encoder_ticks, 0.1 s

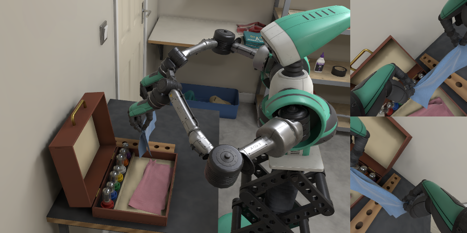R joints 105 30 -89 97 -116 77 -116, 566 -23 193, -2 -1 -100, 99 11 -2, 0, tips 16 38 123, 26 48 125, 6 49 124, -10 43 56, -22 42 51. L joints 82 52 -64 110 58 -81 48, 553 169 190, 0 -1 -100, -100 9 0, 0, tips 17 -35 123, 25 -47 125, 7 -45 124, -10 -43 56, -22 -42 51. Torso joints 237. Base. Camera 273 1226 931, 12 -84 -53, -98 -19 6
3237,2384,1032,3151,730,2921,732,0,16,38,123,26,48,125,6,49,124,-10,43,56,-22,42,51,2984,2641,1325,3299,2709,1122,2596,0,17,-35,123,25,-47,125,7,-45,124,-10,-43,56,-22,-42,51,237,0,0,2048

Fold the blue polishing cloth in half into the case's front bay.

3240,2281,1030,3085,723,2934,763,0,17,57,116,20,37,121,5,42,120,-11,43,56,-21,41,51,2976,2731,1336,3303,2757,1165,2536,0,17,-51,117,20,-37,120,5,-38,120,-10,-43,56,-21,-42,51,237,0,0,2048
